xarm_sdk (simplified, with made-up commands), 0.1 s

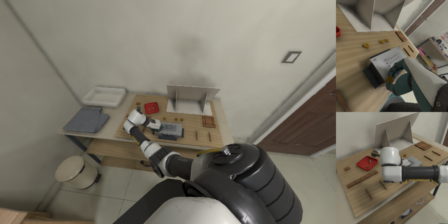R 487 -288 79, -1 0 -100, -39 -92 1, 18, tips 16 30 124, 24 63 125, 6 64 125, -10 43 56, -22 41 51. Base. Head -39 45. Camera 56 -54 760, 54 -44 -71, -63 -78 0
arm.set_servo_cartesian([486.9, -288.5, 79.2, 179.7, 0.3, -23.0])
arm.set_gripper_position(163)
arm.move_thumb(16.2, 30.1, 124.2)
arm.move_index(24.2, 63.4, 125.3)
arm.move_middle(6.3, 63.6, 124.7)
arm.move_ring(-10.0, 42.8, 55.6)
arm.move_little(-21.8, 41.5, 50.9)
base.move(0.0, 0.0, 0.0)
head.move(-39.0, 45.4)

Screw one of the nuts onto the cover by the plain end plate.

arm.set_servo_cartesian([486.1, -288.2, 78.5, 179.7, 0.3, -7.5])
arm.set_gripper_position(253)
arm.move_thumb(16.2, 24.1, 124.2)
arm.move_index(24.2, 69.4, 125.3)
arm.move_middle(6.3, 70.6, 124.8)
arm.move_ring(-10.0, 41.8, 57.6)
arm.move_little(-21.8, 40.5, 51.9)
base.move(-0.1, -0.2, 0.0)
